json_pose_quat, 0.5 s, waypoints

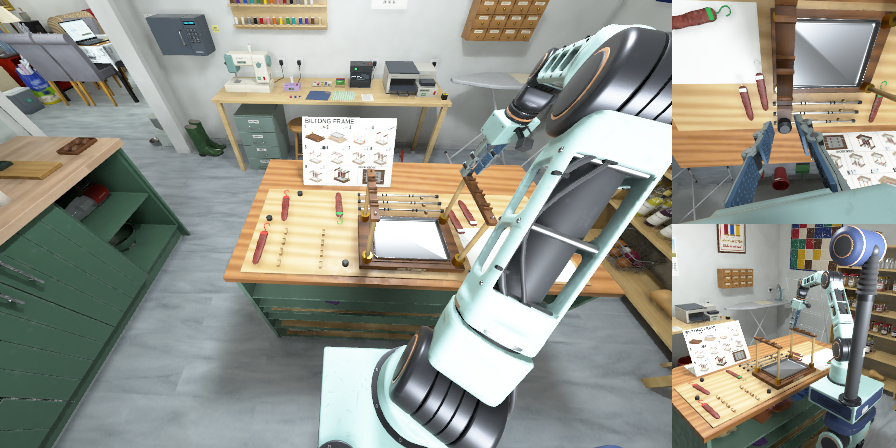R 592 -270 296, 20 6 -98, -25 97 0, 38. Base. Camera -3 138 716, 65 2 -76, 3 -100 0
{"arm": {"position": [0.592, -0.270, 0.296], "rotation": [0.104, -0.127, 0.986, 0.016], "gripper": 0.038}, "base": [0.000, 0.000, 0.000]}

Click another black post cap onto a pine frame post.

{"arm": {"position": [0.596, -0.239, 0.321], "rotation": [0.096, -0.155, 0.983, 0.012], "gripper": 0.036}}
